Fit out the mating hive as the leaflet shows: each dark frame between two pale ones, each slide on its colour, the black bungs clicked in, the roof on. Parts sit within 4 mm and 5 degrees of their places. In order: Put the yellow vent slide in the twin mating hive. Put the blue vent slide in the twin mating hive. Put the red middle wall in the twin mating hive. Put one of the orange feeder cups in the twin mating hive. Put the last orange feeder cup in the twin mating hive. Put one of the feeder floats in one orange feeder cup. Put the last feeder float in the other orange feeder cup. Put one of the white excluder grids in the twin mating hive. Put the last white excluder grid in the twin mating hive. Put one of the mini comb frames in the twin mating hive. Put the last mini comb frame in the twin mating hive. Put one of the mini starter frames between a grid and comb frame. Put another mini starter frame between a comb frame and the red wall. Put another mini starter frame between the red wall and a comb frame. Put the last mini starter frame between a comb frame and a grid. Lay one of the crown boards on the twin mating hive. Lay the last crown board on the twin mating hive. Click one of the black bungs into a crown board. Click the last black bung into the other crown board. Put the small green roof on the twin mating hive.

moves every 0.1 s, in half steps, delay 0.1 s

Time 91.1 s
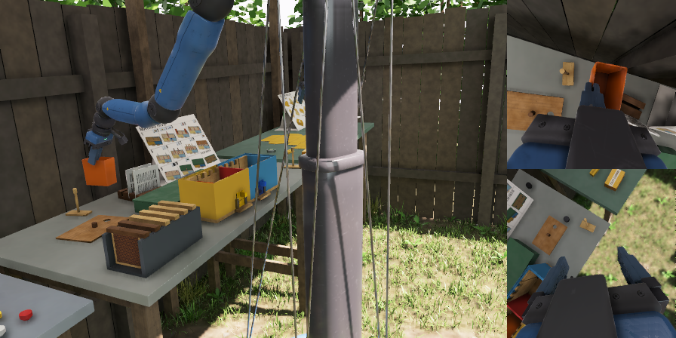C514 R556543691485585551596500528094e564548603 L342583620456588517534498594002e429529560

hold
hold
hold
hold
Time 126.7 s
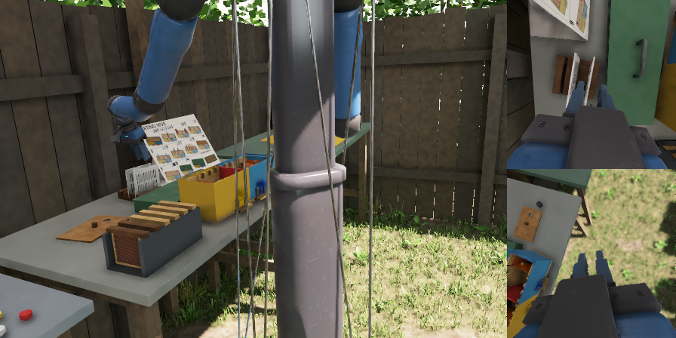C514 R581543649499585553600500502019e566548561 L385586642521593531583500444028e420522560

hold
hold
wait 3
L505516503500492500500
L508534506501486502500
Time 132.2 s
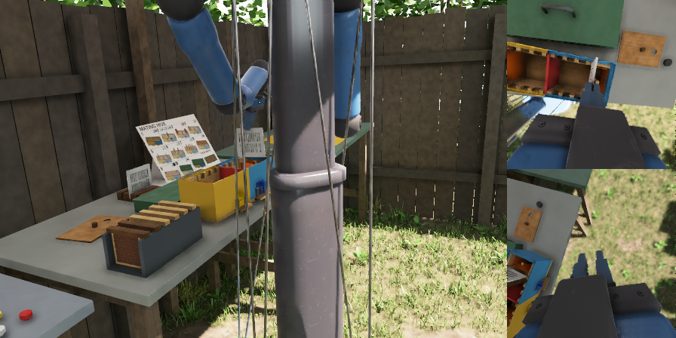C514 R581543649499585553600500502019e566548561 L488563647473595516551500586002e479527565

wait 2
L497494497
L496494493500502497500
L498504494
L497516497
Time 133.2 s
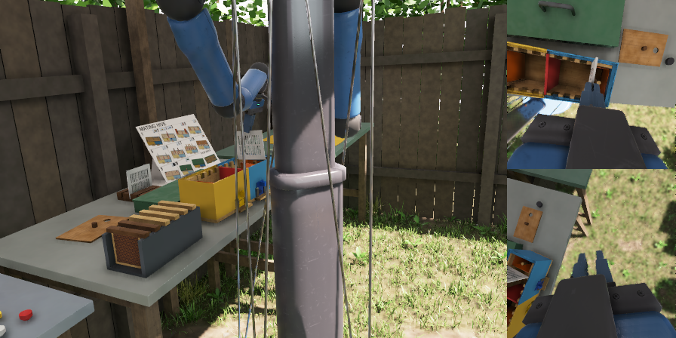C514 R581543649499585553600500502019e566548561 L488566647474595516551500586002e478528563

L498510501501500504500
L503512497502500506500
L508524494505500509500
L509534492505500509500
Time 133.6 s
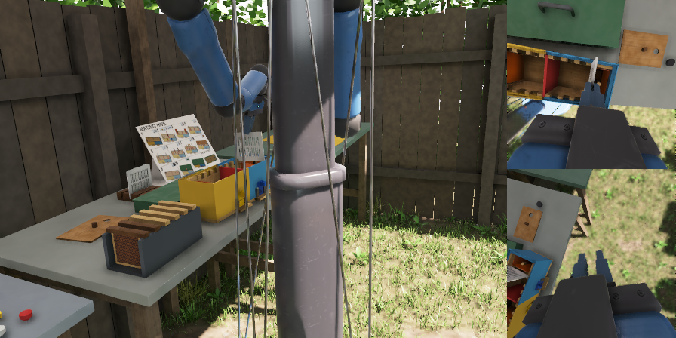C514 R581543649499585553600500502019e566548561 L487567647472595517551500586002e478528563

L508534494501500507500
hold
L508528494
hold
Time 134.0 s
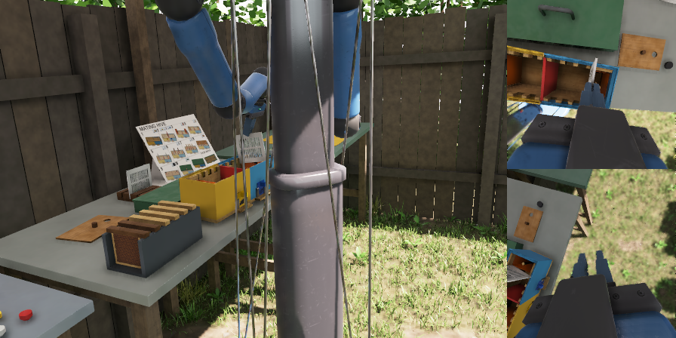C514 R581543648499585553600500502019e566548561 L487568647469593519551499586003e479529562

hold
hold
L502502496
L500488497500500500500
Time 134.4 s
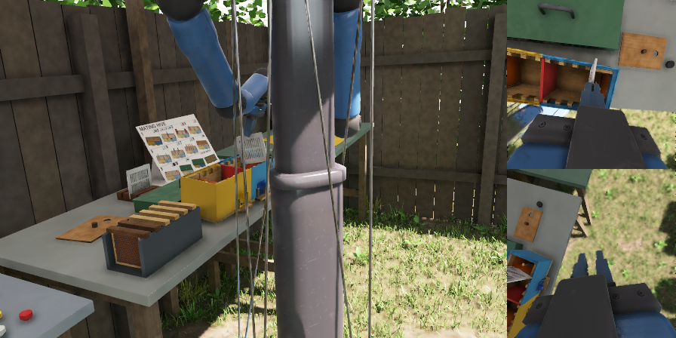C514 R581543648499585553600500502019e566548561 L488569647469593519551499586002e479529562

L504476499497500497500
L506470498494500490500
L505468496492502488500
L502476496495502491500
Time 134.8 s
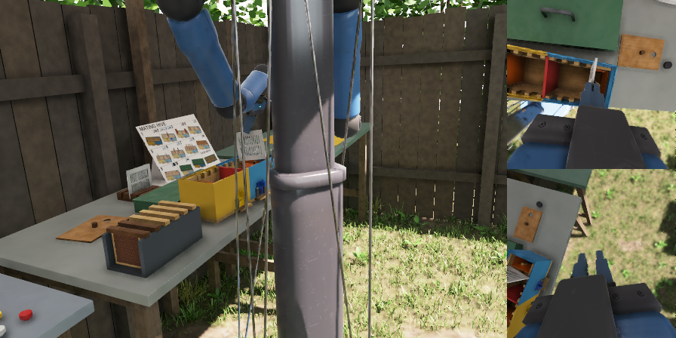C514 R581543649499585553600500502019e566548562 L488565647470594518551500586002e479528563

L500488497
L499496498499500498500
hold
hold
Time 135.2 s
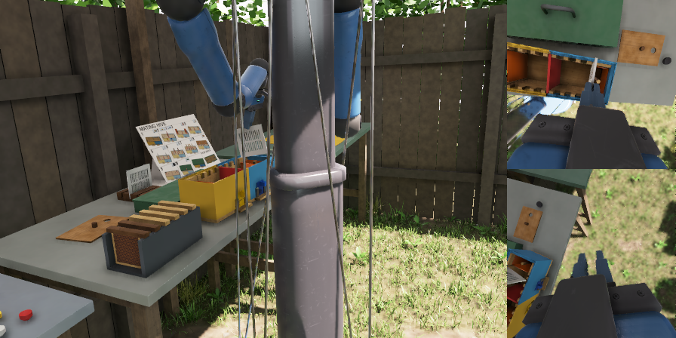C514 R581543649499585553600500502019e566548561 L488562646474595516552500586002e478527564

hold
hold
hold
hold
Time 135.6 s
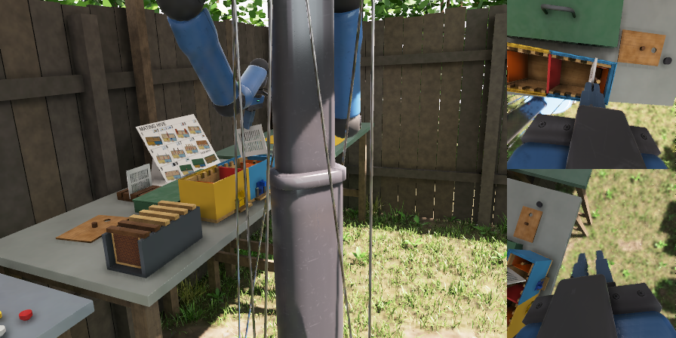C514 R581543649499585553600500502019e566548561 L488562646474595516552500586002e478527564

hold
hold
L500500500
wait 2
L497510503501498502500
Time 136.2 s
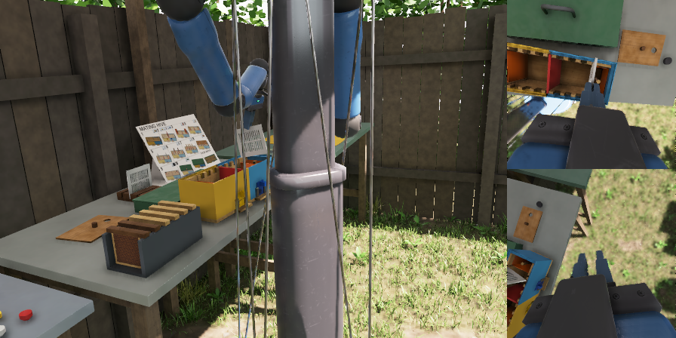C514 R581543649499585553600500502019e566548561 L488562646474595516552500586002e478527564

L494520505501498504500
L494520505501498504500
L497516503
L496512501
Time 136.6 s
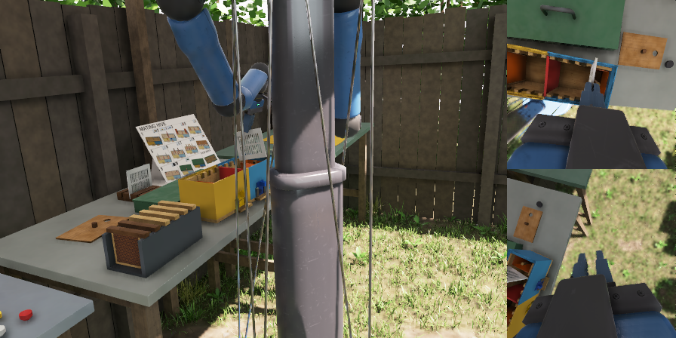C514 R581543649499585553600500502019e566548561 L487565647471594516550500586002e478527564

L494510502
L498510501503500503500
L505510496505500506500
L509518495504500507500
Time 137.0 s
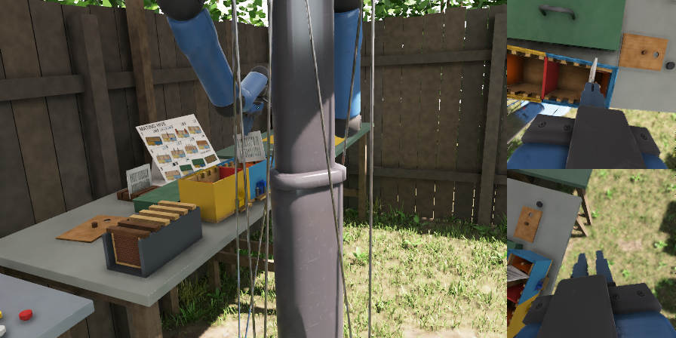C514 R581543649499585553600500502019e566548561 L486568648470594517550500586002e478528564

L510522494502500506500
L509526492502500506500
hold
hold
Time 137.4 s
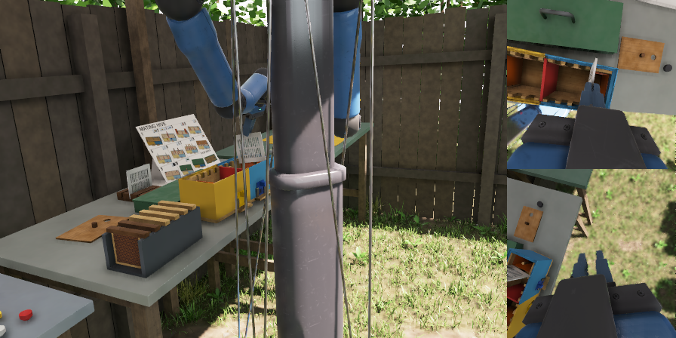C514 R581543648499585553600500502019e566548561 L487568647466592521550499586003e479528562

hold
hold
hold
L502502496500500500500
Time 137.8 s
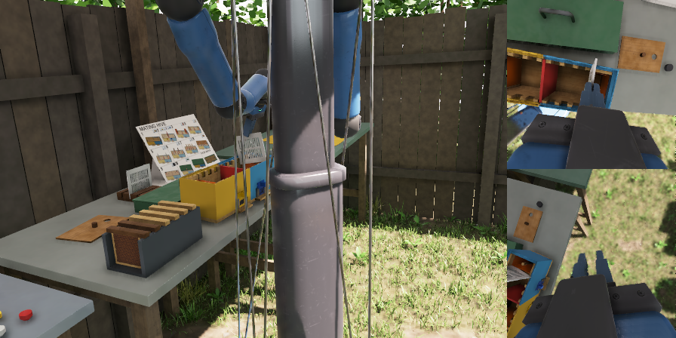C514 R581543649499585553600500502019e566548561 L487569647466592520550500586002e480529562

L499486498
L503474500496500495500
L504468499495500491500
L502470499495500491500
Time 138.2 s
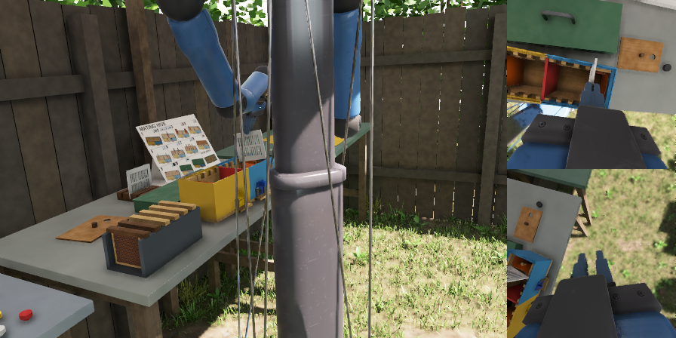C514 R582543649499585553600500502019e566548561 L487566648467592519550500586002e480529562

L500478497495500491500
L499490498495500494500
hold
L500500500
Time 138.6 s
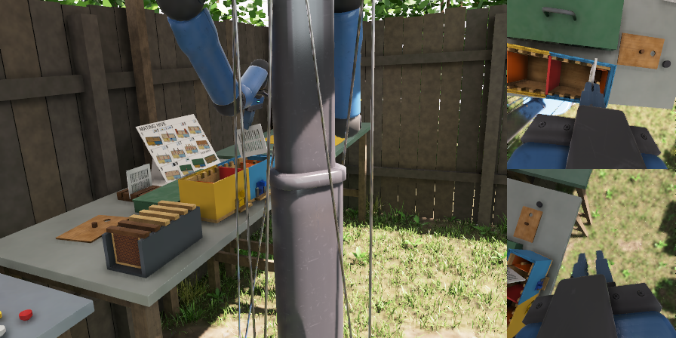C514 R581543649499585553600500502019e566548561 L487562647472595516550500586002e479527565

hold
hold
hold
hold
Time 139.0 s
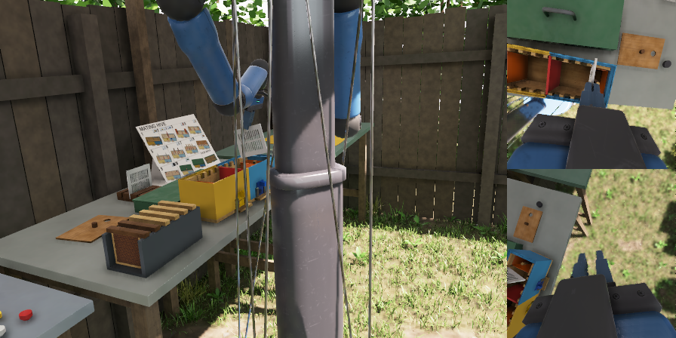C514 R581543649499585553600500502019e566548561 L487562647472595516550500586002e479527565

hold
hold
hold
hold
hold
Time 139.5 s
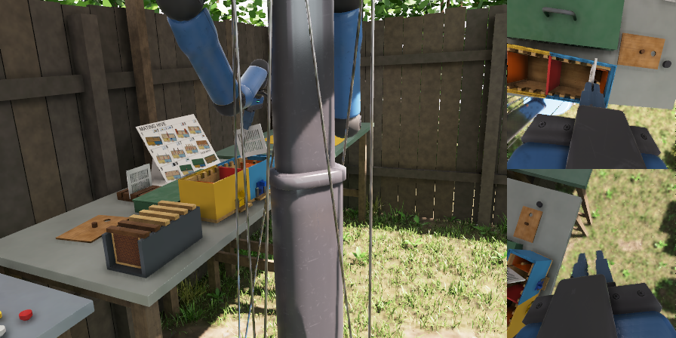C514 R581543649499585553600500502019e566548561 L487562647472595516550500586002e479527565

L497510503501500502500
L494518502503500503500
L494520502
L497516503
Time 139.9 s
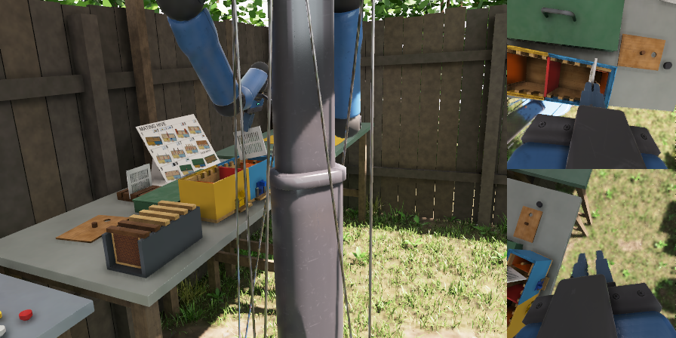C514 R581543649499585553600500502019e566548561 L486565648470594517550500586002e478527564

L494512502
L494510502501500502500
L500510500503500503500
L506510498505500506500
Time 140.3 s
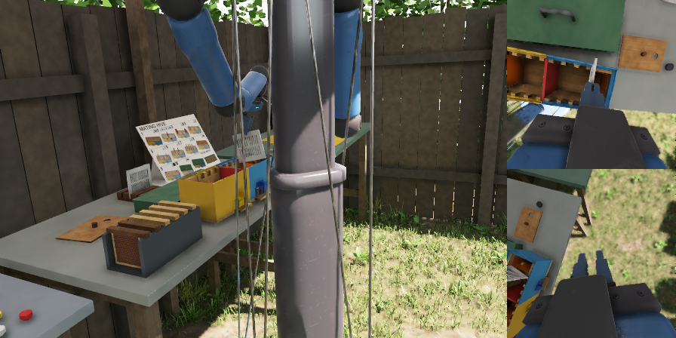C514 R581543649499585553600500502019e566548561 L485568648470594517550500586002e478528564

L509516495506500508500
L510522494504500507500
L508520494
L506522495
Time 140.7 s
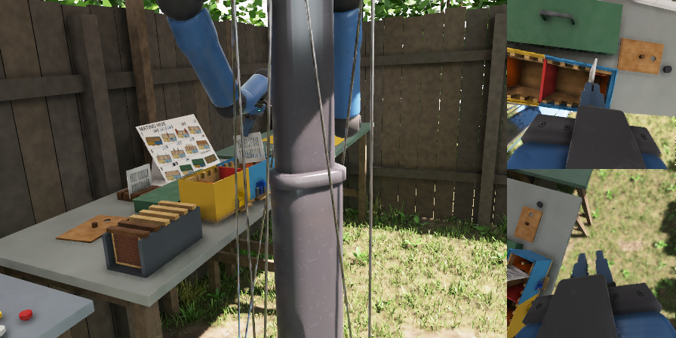C514 R581543648499585553600500502019e566548561 L486569648465591521550499587002e479529562

hold
hold
L503504497500500500500
L500486497501500502500
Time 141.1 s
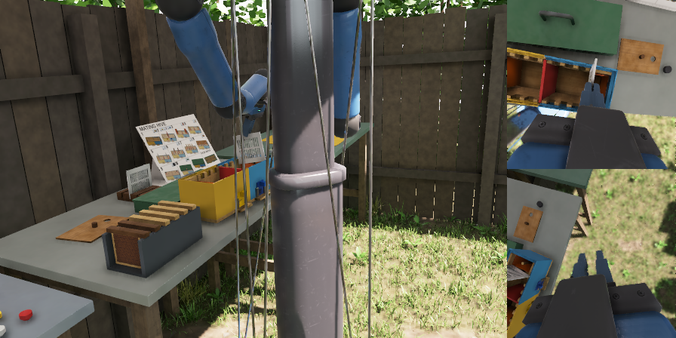C514 R581543649499585553600500502019e566548561 L486569648465591521550499587002e479529562

L503470497502500506500
L505464496505500509500
L506470495506500510500
L506478495506500510500
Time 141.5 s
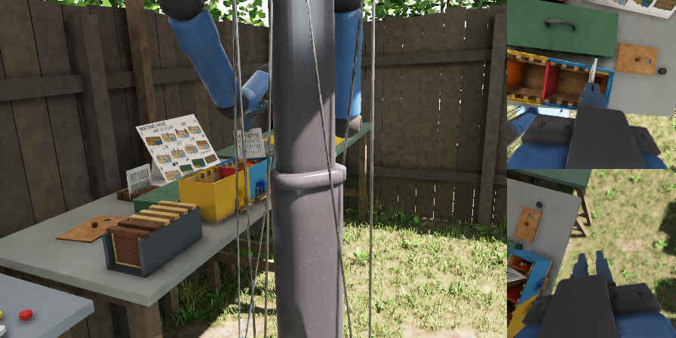C514 R582543649499585553600500502019e566548561 L487563647461589524550499586002e481529562

L503486497504500507500
hold
hold
hold
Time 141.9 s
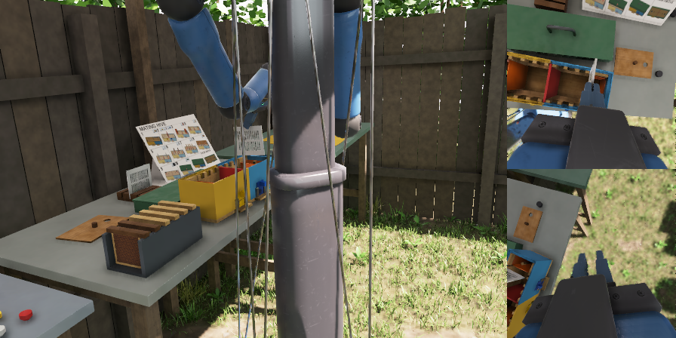C514 R581543649499585553600500502019e566548561 L487561647457587525550500586002e482529561

hold
hold
hold
L500510500
L500520500499502498500
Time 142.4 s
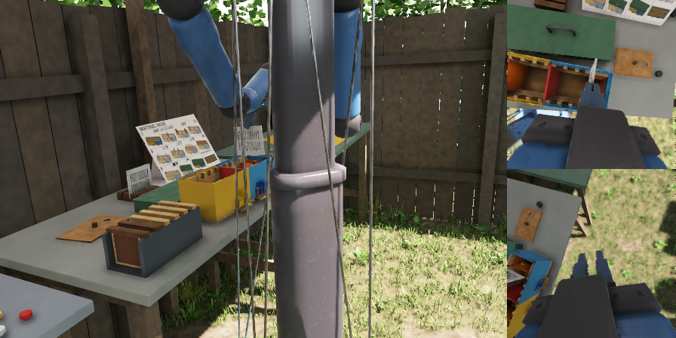C514 R581543649499585553600500502019e566548561 L487561647457587526550500586002e482529561

L497520500
L496516501
L496512501
L494508502501500502500
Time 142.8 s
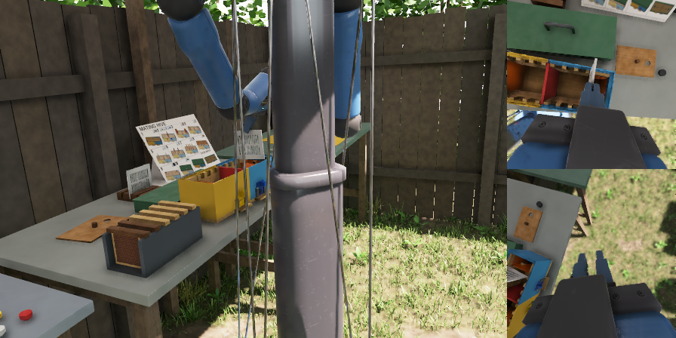C514 R581543649499585553600500502019e566548561 L487565647458587525551500586002e481530560

L498508501503500503500
L503512497505500506500
L507520496505500509500
L507524496505500509500
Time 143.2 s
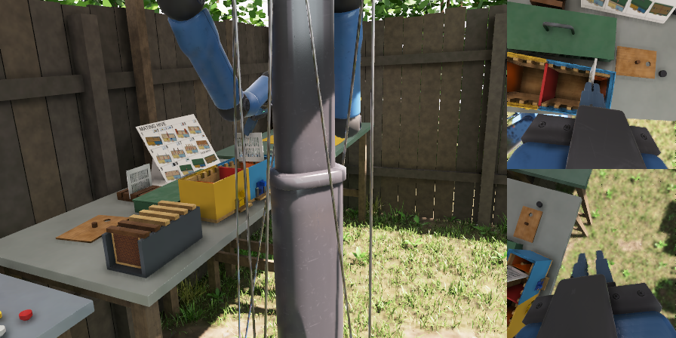C514 R582543649499585553600500502019e566548561 L487568647455585527551500586002e482530559

L505516496
hold
hold
hold
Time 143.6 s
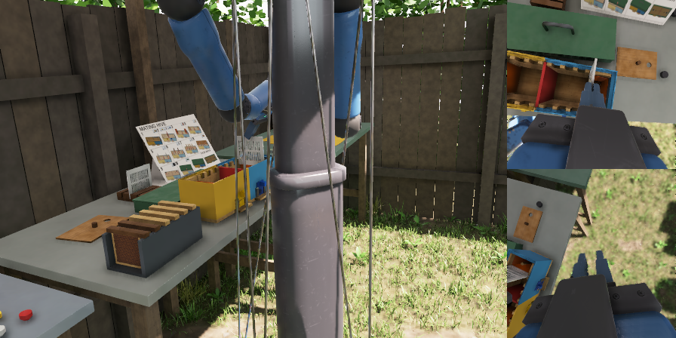C514 R581543649499585553600500502019e566548561 L488571646453583529551500586002e483531558

hold
hold
hold
L500498500
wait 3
L502522499
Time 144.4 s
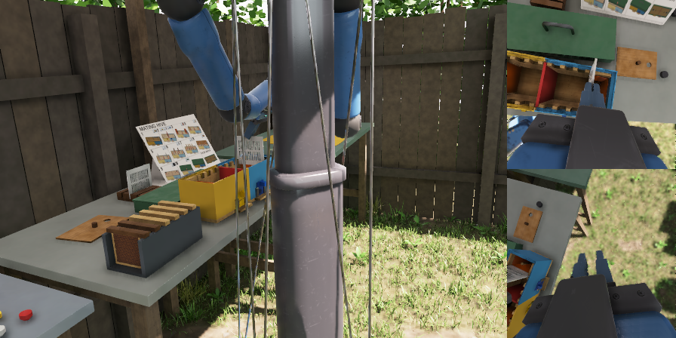C514 R581543649499585553600500502019e566548561 L488571647453583529551500586002e483531558

L502544499
L500556500
L500560500
L500560500
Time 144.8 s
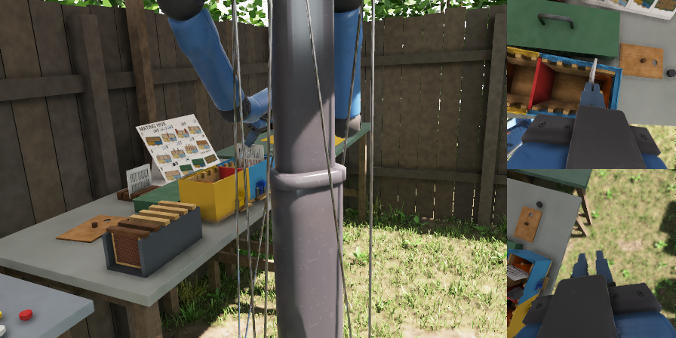C514 R581543649499585553600500502019e566548561 L488580646452583528551500586002e482531557

L502556499
L500544500
L500532500
L499524498
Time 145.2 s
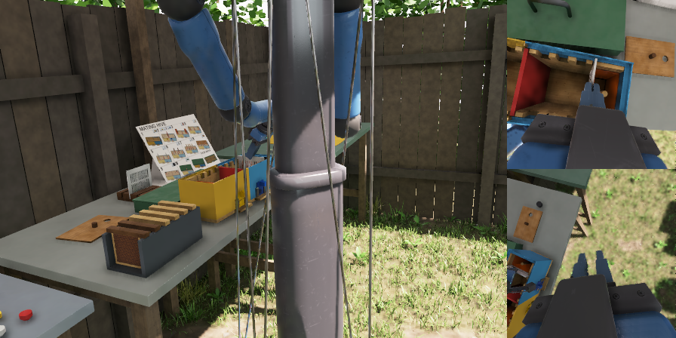C514 R581543649499585553600500502019e566548561 L488592646452583529551500586002e483531558

L500518500
L500510500
L500502500
hold
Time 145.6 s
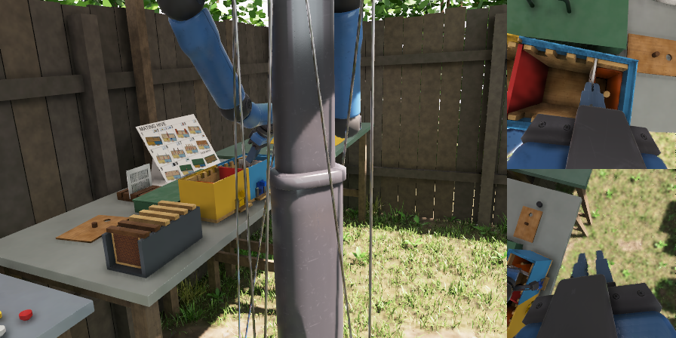C514 R582543649499585553600500502019e566548561 L488595646452583529551500586002e483530559

hold
L500502500499500498511
hold
hold
hold
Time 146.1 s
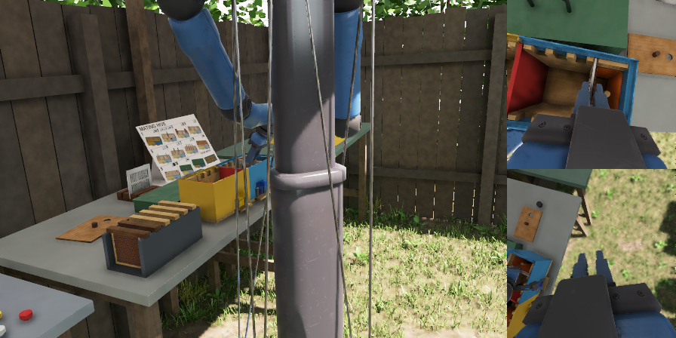C514 R581543649499585553600500502019e566548561 L488595646452583528551500586013e483530559

L500498500
hold
hold
hold
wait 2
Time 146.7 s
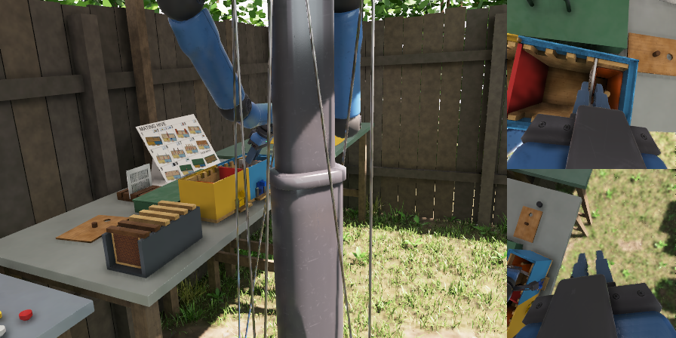C514 R581543649499585553600500502019e566548561 L488595646453583528551500586013e483530559

hold
L500484500
L499466498500500500514
L496458498
L487460498500502500500
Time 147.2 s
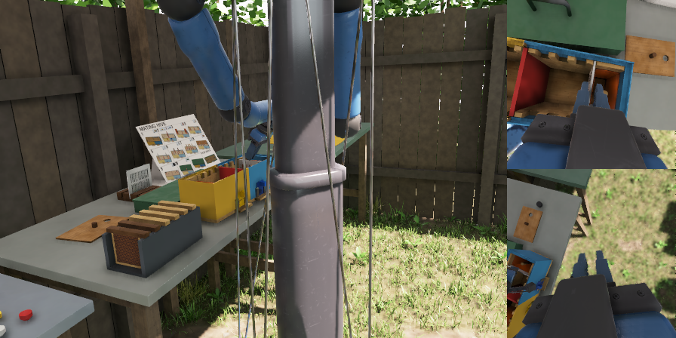C514 R581543649499585553600500502019e566548561 L488590646453584528551500586013e483531558

L473468496499512498500
L458478494499522498500
L443486491499528498500
L435488492499528498500
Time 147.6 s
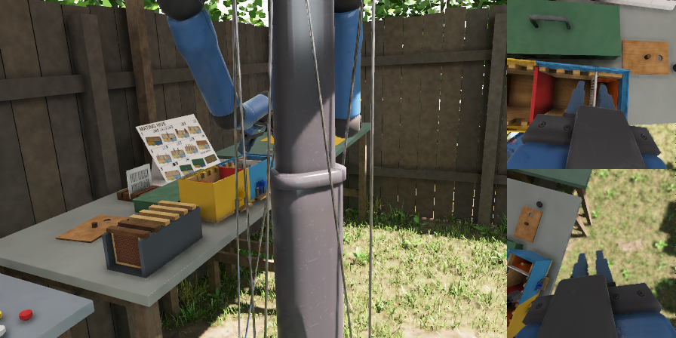C514 R582543649499585553600500502019e566548561 L481584645458584533561500579027e478536553

L445492491499524498500
L459494492499516498500
L479498497499508498500
hold
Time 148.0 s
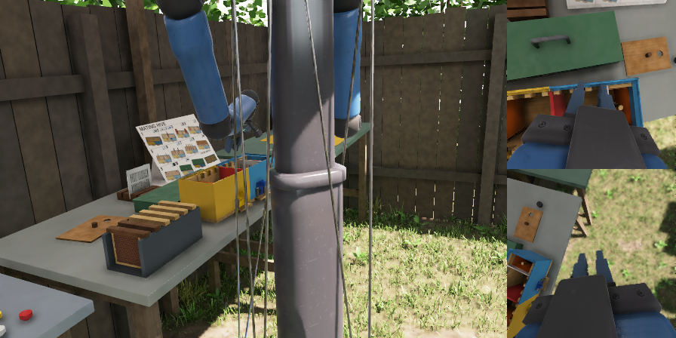C514 R581543649499585553600500502019e566548561 L470582644465585538573499569027e470541545

L500500500
hold
hold
B505499500
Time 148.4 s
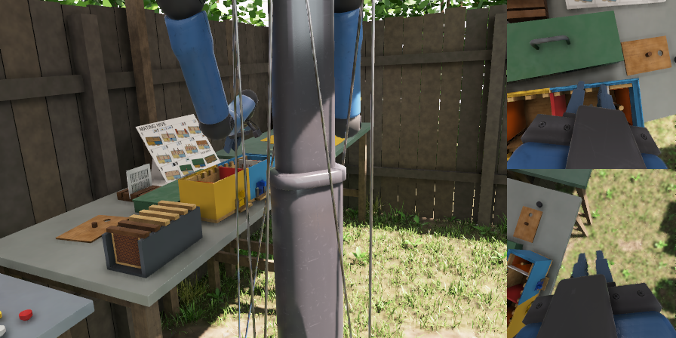C514 R582543649499585553600500502019e566548561 L470582644465585538573499569027e470541545

B512497500
B520494499
L499504508498500501500 B526493499
B528492499
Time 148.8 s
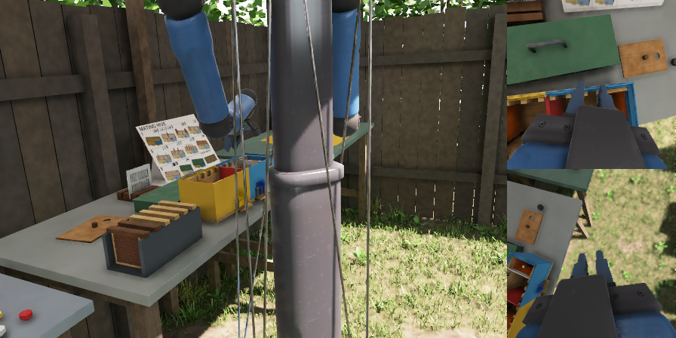C514 R581543654499584554600500502019e566548566 L470582649465585539573499568027e469541550

B527493499
B522494499
B514496500
hold
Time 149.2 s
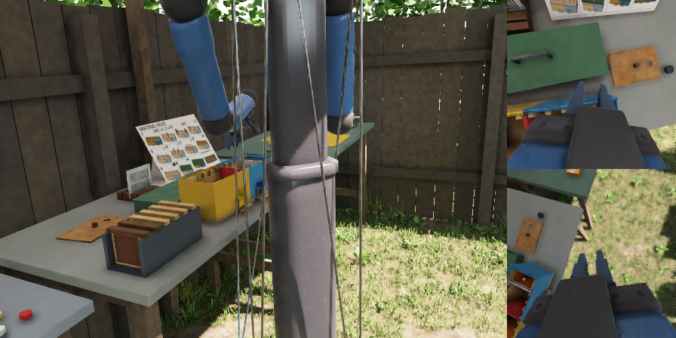C514 R581544668499585553600500502019e565548578 L469583663464586538573500568027e469541563

hold
hold
hold
L500502503
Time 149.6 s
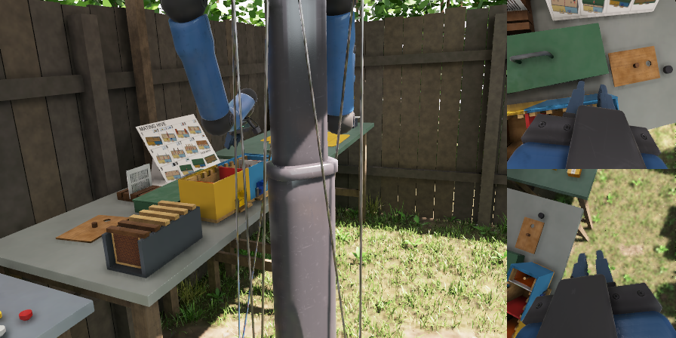C514 R581543666499585553600500502019e565548579 L470582661464585538573500568027e469541563

hold
hold
hold
hold
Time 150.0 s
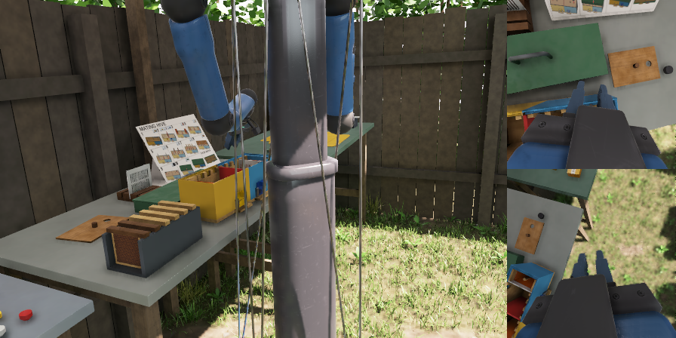C514 R581544667499585553600500502019e565548579 L469583663464585538573500568027e469541563

hold
L481498496500510500500
L456498495499520498500
L430500491496528498500
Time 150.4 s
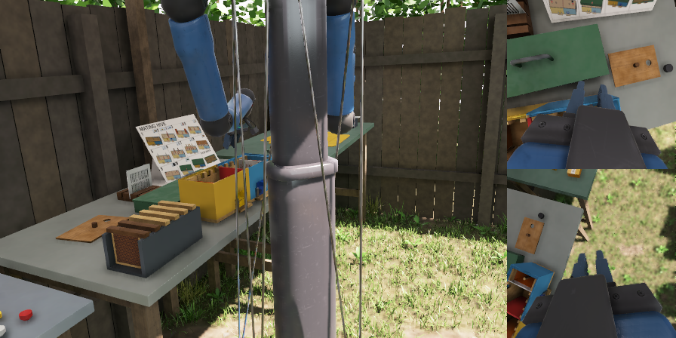C514 R581543666499585553600500502019e565548579 L467582662466585540576500564027e468542562

L413498487496534498500
L403496485497536497500
L399496483497536497500
L399496483496536498500
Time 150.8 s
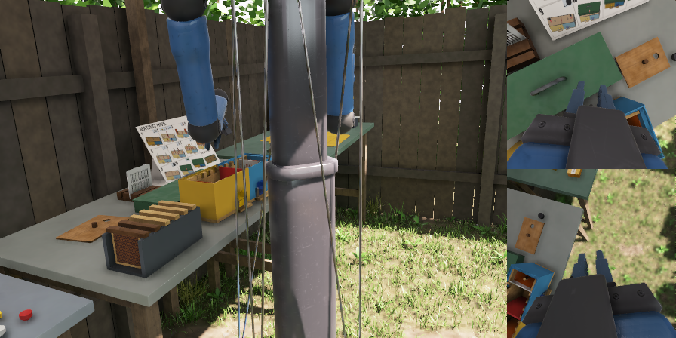C514 R581543667499585553600500502019e565548579 L447582659479587544590500543027e459545556

L399496483494536500500
L399498483494534500500
L399498483496534501500
L399498483496536501500
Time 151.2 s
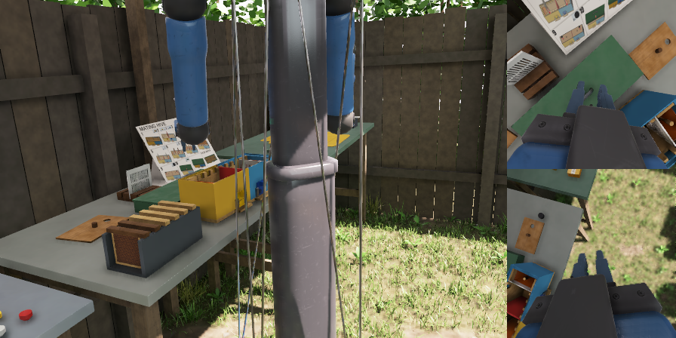C514 R581543667499585553600500502019e565548579 L425581656492589545598499518027e451546554

L398498481496536501500
L399498480496536501500
L399500480494536502500
L401502482494536502500
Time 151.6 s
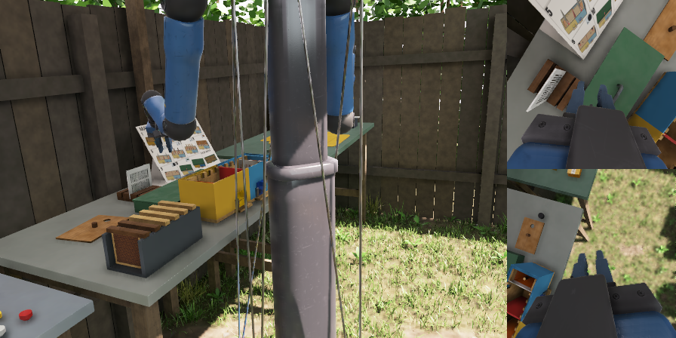C514 R581543666499585553600500502019e565548579 L402581652504590543599500490027e440542558

L405504483496536501500
L412508483496536501500
L423512484494534502500
L447516487495528504500
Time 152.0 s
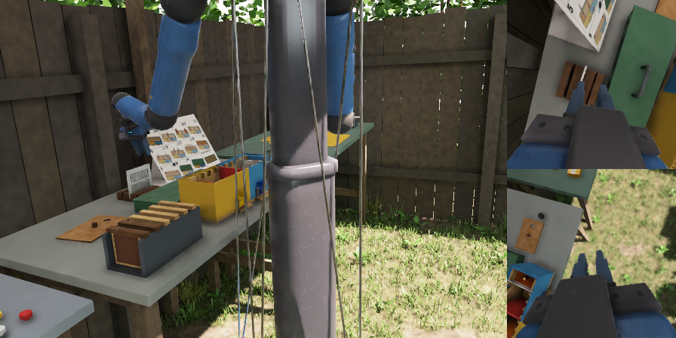C514 R581543667499585553600500502019e565548579 L382583649515592537593500463027e426535565

L469516492497520503500
L489510496498510501500
L497502500
hold
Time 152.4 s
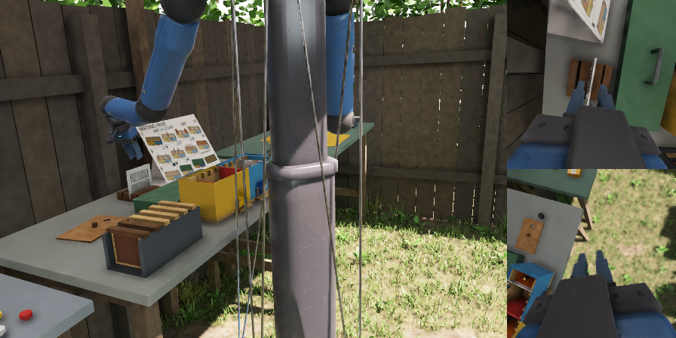C514 R581543667499585553600500502019e565548579 L376586648518593533588500452027e418529569

hold
hold
hold
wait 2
L500518497
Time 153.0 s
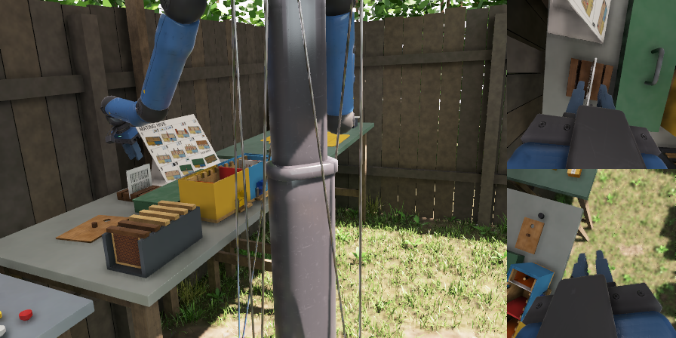C514 R581543667499585553600500502019e565548579 L376586648518593533588500452027e419529569

L500536494
L500542494
L500538497501500502500
L500530500
